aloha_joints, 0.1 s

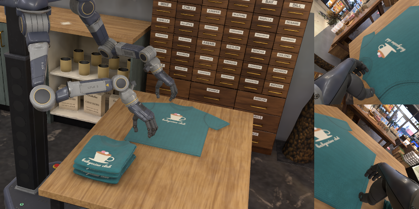R joints 46 38 -78 88 16 -65 36, 548 -162 848, 0 0 -100, 100 2 0, 50, tips 15 14 124, 21 79 126, 4 79 125, -12 80 122, -27 82 109. L joints 54 35 -77 89 18 -64 29, 543 209 846, -1 0 -100, -100 -2 1, 50, tips 15 -14 124, 21 -80 126, 4 -80 125, -12 -80 122, -27 -82 109. Torso joints 628. Base. Camera 897 -1461 1642, -20 87 -44, 96 27 9
[0.938, 0.618, -1.341, 1.562, 0.310, -1.121, 0.506, 0.52, 0.015, -0.014, 0.124, 0.021, -0.080, 0.126, 0.004, -0.080, 0.125, -0.012, -0.080, 0.122, -0.027, -0.082, 0.109, 0.802, 0.655, -1.355, 1.542, 0.283, -1.134, 0.623, 0.52, 0.015, 0.014, 0.124, 0.021, 0.079, 0.126, 0.004, 0.079, 0.125, -0.012, 0.080, 0.122, -0.027, 0.082, 0.109, 0.628, 0.000, 0.000, 0.000]

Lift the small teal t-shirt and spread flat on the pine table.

[0.941, 0.609, -1.346, 1.558, 0.296, -1.109, 0.507, 0.53, 0.015, -0.014, 0.124, 0.021, -0.080, 0.126, 0.004, -0.080, 0.125, -0.012, -0.080, 0.122, -0.027, -0.082, 0.109, 0.803, 0.648, -1.358, 1.536, 0.272, -1.124, 0.624, 0.52, 0.015, 0.014, 0.124, 0.021, 0.079, 0.126, 0.004, 0.079, 0.125, -0.012, 0.080, 0.122, -0.027, 0.082, 0.109, 0.628, 0.000, 0.000, 0.000]
